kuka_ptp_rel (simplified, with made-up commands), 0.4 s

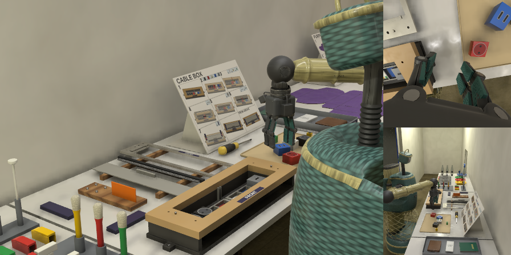R joints 124 62 74 124 112 94 -106, 567 -267 114, -1 0 -100, -24 -97 0, 59. Torso joints 366. Base. Camera -620 964 698, 77 -57 -30, -60 -80 -2

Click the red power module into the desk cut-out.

PTP_REL {A1 -0.87, A2 5.27, A3 -1.33, A4 -4.18, A5 -3.54, A6 2.42, A7 -19.45}
